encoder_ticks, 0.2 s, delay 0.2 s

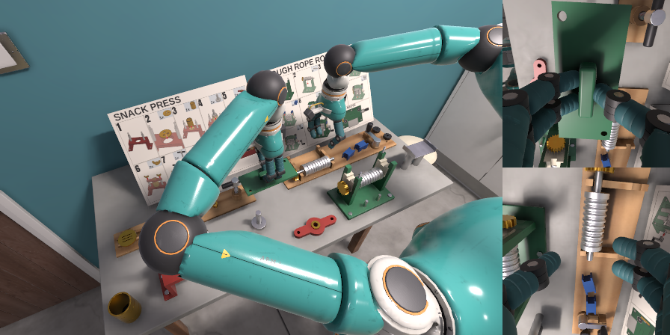R joints 143 37 -96 79 120 -83 60, 513 33 169, -1 1 -100, 99 14 -1, 45, tips 0 -32 145, 12 31 146, -12 31 146. L joints 124 87 -69 114 -67 99 58, 446 249 205, 2 -2 -100, 100 0 2, 8, tips 0 13 145, 12 -12 146, -12 -12 146. Torso joints 371. Base. Camera 54 446 726, 61 -24 -75, -41 -91 -5
3678,2465,951,2949,3419,1105,2728,45,0,-32,145,12,31,146,-12,31,146,3453,3033,1260,3343,1281,3176,2711,8,0,13,145,12,-12,146,-12,-12,146,371,0,0,2048

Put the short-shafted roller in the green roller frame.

3620,2440,902,2966,3372,1199,2825,45,0,-32,145,12,31,146,-12,31,146,3454,3033,1261,3343,1282,3177,2711,0,0,-11,132,12,10,136,-12,10,135,371,0,0,2048
